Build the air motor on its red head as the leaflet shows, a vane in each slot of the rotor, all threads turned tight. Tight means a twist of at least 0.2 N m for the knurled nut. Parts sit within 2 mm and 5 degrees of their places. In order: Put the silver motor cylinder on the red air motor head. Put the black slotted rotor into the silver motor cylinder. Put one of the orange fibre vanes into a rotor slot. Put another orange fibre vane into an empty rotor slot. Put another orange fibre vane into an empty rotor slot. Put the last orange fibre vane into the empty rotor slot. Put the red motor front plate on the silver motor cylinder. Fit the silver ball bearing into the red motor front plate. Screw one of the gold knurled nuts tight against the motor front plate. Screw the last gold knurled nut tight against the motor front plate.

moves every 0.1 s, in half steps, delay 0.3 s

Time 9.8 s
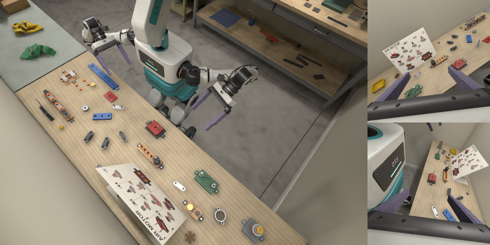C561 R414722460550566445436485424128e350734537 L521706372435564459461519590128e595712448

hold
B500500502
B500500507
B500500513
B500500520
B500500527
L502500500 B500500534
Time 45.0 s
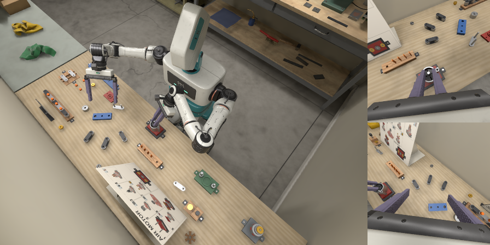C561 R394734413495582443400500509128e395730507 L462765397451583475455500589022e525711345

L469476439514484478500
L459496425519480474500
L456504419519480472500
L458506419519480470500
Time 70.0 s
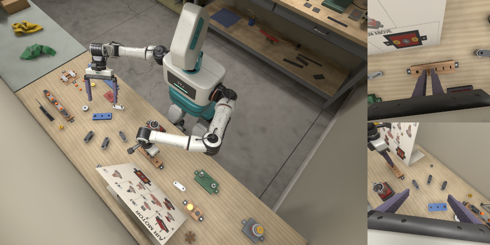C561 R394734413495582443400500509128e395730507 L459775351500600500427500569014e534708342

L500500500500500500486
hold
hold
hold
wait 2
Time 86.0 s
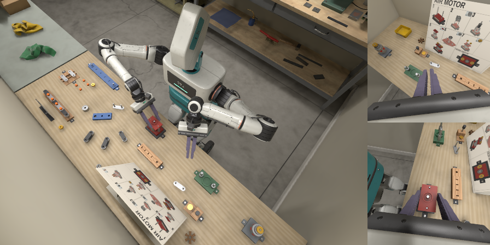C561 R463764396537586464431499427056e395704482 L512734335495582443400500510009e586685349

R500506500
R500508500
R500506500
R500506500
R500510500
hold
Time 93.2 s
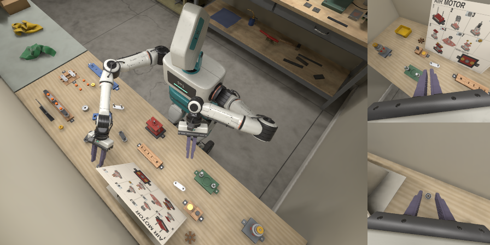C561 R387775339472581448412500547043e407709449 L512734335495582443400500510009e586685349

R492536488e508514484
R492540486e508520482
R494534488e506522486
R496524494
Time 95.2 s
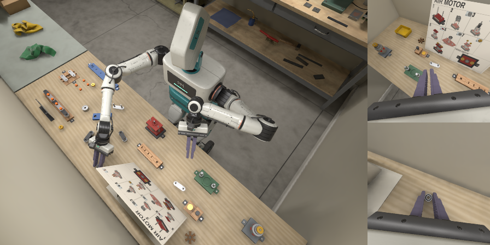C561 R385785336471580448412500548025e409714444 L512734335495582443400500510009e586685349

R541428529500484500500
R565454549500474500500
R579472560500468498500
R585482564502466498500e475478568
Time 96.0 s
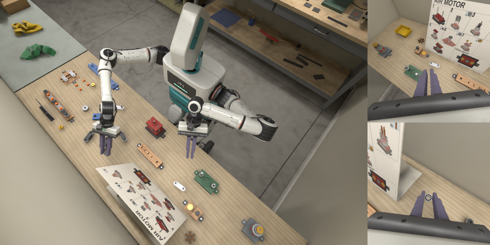C561 R403762349485580442403500525025e401700462 L512734335495582443400500510009e586685349

R589486564500466498500e491498546
R589486564500466498500e493498544
R587486566502466498500e495500538
R587486568502466500500e495500536
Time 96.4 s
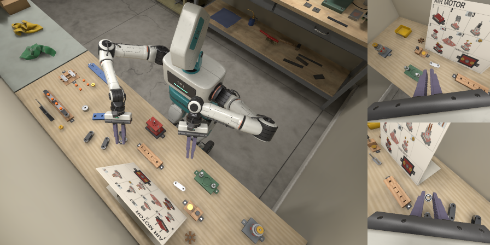C561 R422759364499580440400499501025e398698475 L512734335495582443400500510009e586685349

R589488568502466500500e497498530
R587486566502466498500e497500526
R585486566500466498500e500500524
R579492562500468498500
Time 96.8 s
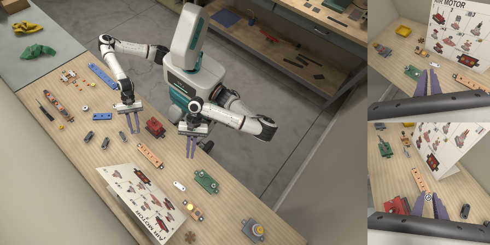C561 R441755379514580442403499476025e397698484 L512734335495582443400500510009e586685349

R555508543502478500500
R530526523502488500500
R514522508
R504508502500498498500
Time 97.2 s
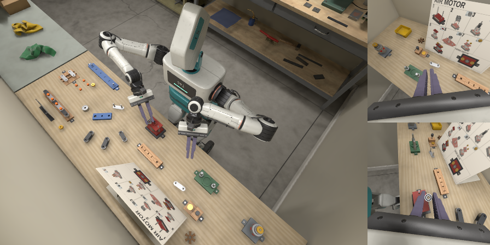C561 R460753393528580447412499452025e397697490 L512734335495582443400500510009e586685349

R500500500
hold
hold
R500502500
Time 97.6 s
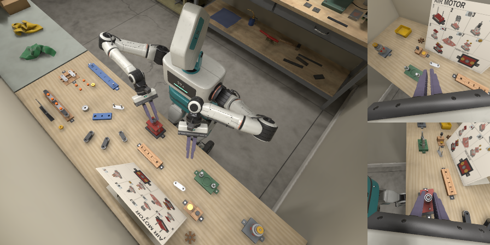C561 R464756396531580449415500447025e396699489 L512734335495582443400500510009e586685349

R500506500
R500508500
R500510500
R500510500
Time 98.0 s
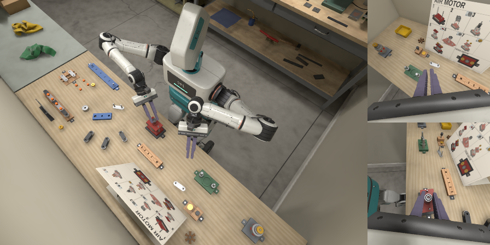C561 R464756396531580449415500447025e396699489 L512734335495582443400500510009e586685349

R500510500
R500510500
R500514500
hold
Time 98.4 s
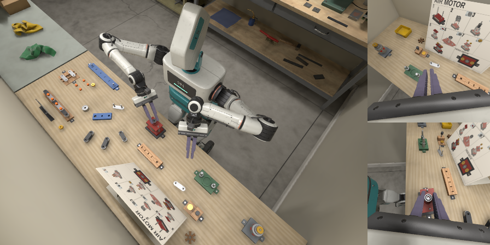C561 R464758396531580449415500447025e396700489 L512734335495582443400500510009e586685349

hold
R500510500502500500510
R500510500502500500508
hold
hold
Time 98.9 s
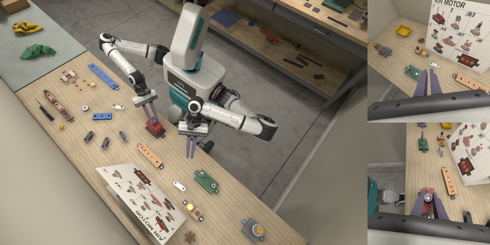C561 R464759396531580449415499447025e396700489 L512734335495582443400500510009e586685349

R500498498
R500484500504500502500
R500474500508500506481
R498484500518500510500
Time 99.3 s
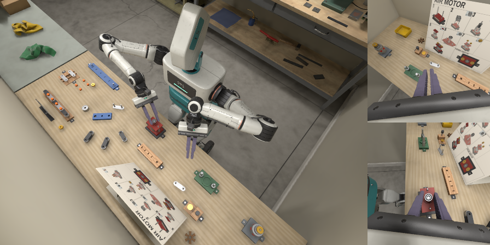C561 R464760396531580449415500447033e396701489 L512734335495582443400500510009e586685349

R498496500526502515500
R498500502528500519500
R498500504528500519500e533454437
R496498506530500519500
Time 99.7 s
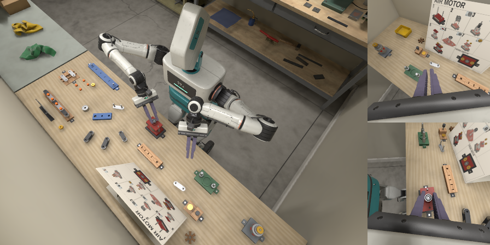C561 R463757396525589461415501448024e399694481 L512734335495582443400500510009e586685349

R496498508530500519500
R498506506530500519500
R498508502522500514500
hold
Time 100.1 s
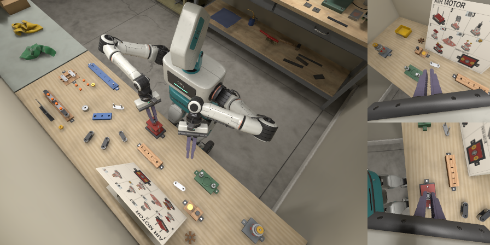C561 R463757397512598482415500447014e406685466 L512734335495582443400500510009e586685349

hold
R500500500500500500500
hold
R500500500
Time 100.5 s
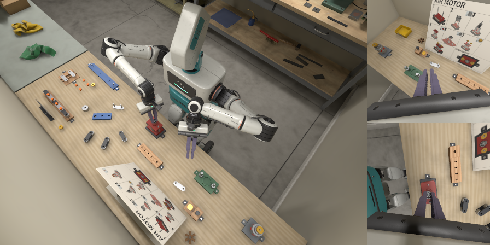C561 R463758398505600492415500447014e410683460 L512734335495582443400500510009e586685349

hold
hold
R500500502508500506500
R498502504516500510500
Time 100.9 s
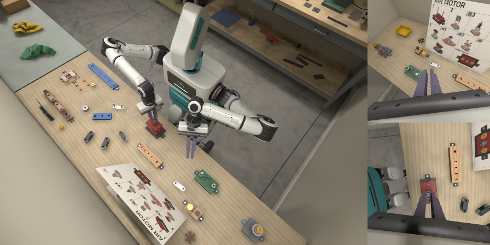C561 R463758398505600492415500447014e410683460 L512734335495582443400500510009e586685349

R500506502512500508500
R500512502
R498516502502500500500
R500520502
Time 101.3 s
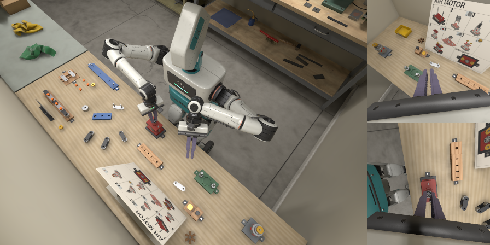C561 R463758398501600499415500447014e413682456 L512734335495582443400500510009e586685349

R500528502
R500532502
R500534502
R500536502
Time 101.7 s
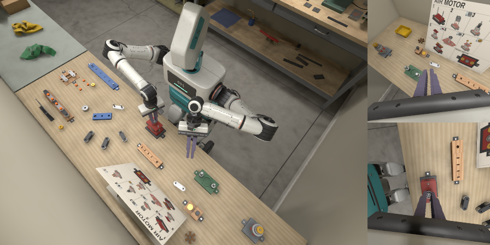C561 R463760398500600500415500448014e414683455 L512734335494582443400500510009e586685349

R500534502
R500532502
R500532502
R500528502
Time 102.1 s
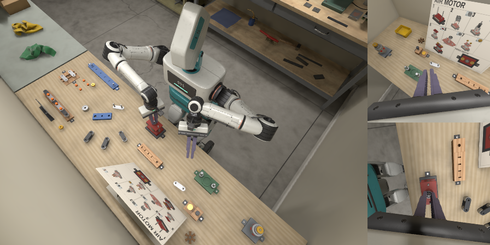C561 R463763398500600500415500448014e413684454 L512734335495582443400500510009e586685349

R500530502
R500532502
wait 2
R500512502
R498490504
R492458508500498500500
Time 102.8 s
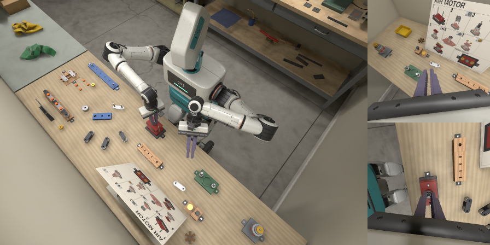C561 R463765398500600500415500448014e413685453 L512734335494582443400500510009e586685349

R482436514498494500529
R453458533500484500500e475490556
R427490553500476500500e456510577
R415508562500472500500e448528587
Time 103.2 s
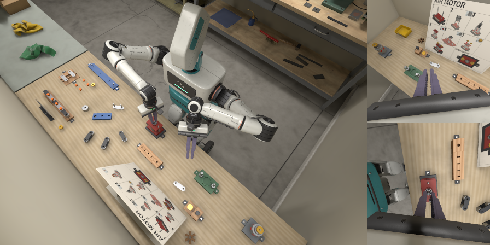C561 R461759399500600500416500446014e413684455 L512734335495582443400500510009e586685349

R415510564500472500500e454534589
R417510562502472500500e462536589
R417510562502472500500e472536589
R415510562502472502500
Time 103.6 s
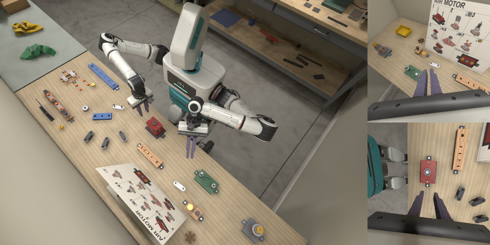C561 R445756411500600499427500432042e405686471 L512734335494582443401500510009e586685349

R415508562500472502500
R415508562500472500500
R415508562502472502500
R415510560502472502500
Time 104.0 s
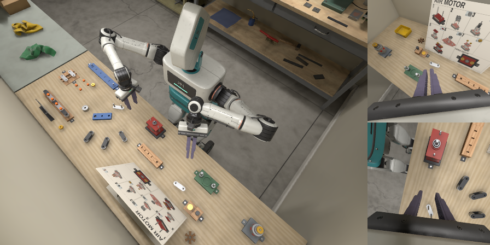C561 R426758425500600499443500418043e398694492 L512734335494582443400500510009e586685349

R415510560502472502500
R415508562502472502500e515526564
R415508562500472502500
R415508560500472502500
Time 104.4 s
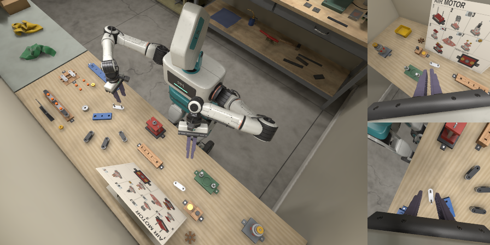C561 R407760439501600499462500407043e397704511 L512734335494582443400500510009e586685349

R415510562502472502500
R415508560502472502500
R415508560502472502500
R415508562500472502500
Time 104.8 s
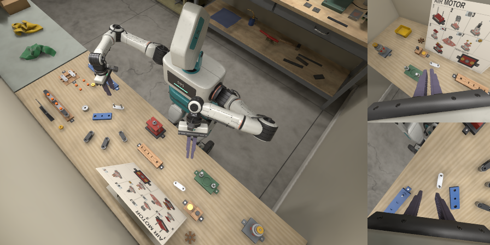C561 R388762453501600499483499401043e401711524 L512734335494582443400500510009e586685349

R415508562500472502500
R413508560502472502500
R415510558502472502500
R423522552500474502500
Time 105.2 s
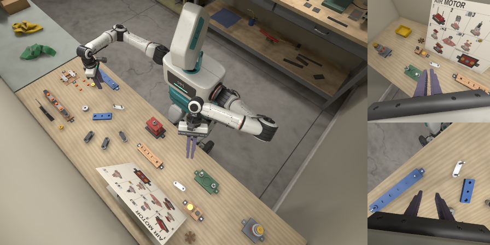C561 R370764467501600499504499400043e404716530 L512734335494582443400500510009e586685349

R435536545500478502500
R459542527502486502500
R484542508
R494526500
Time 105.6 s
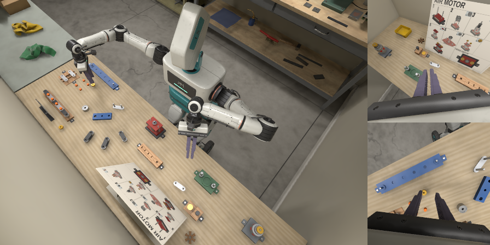C561 R352768480501600499524499403043e404717531 L512734335494582443400500510009e586685349

hold
R500500498
hold
hold
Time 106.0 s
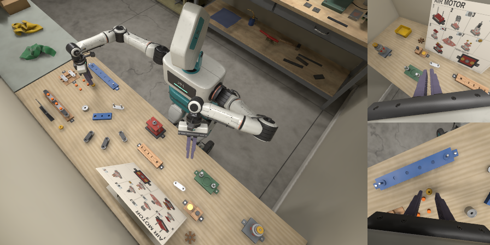C561 R348775482500600500528500404043e404718531 L512734335495582443400500510009e586685349

hold
R500518500
R500536500
R500540500
R500534498498498500500
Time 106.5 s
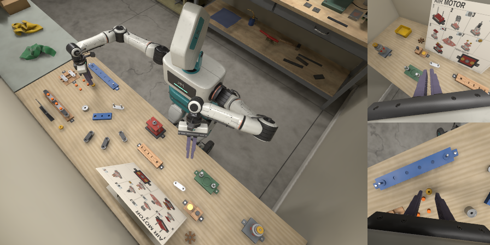C561 R348775482500600500528500404043e404718531 L512734335495582443400500510009e586685349

R500522498
R500510500
R500504500
hold
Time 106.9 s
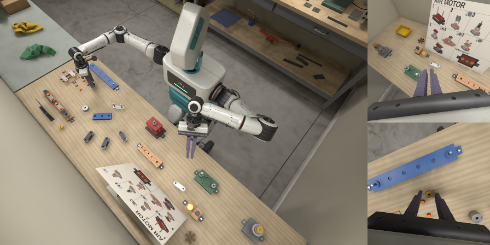C561 R348783482500600500529500404043e404720532 L512734335495582443400500510009e586685349

hold
R500500500500500500477
hold
hold
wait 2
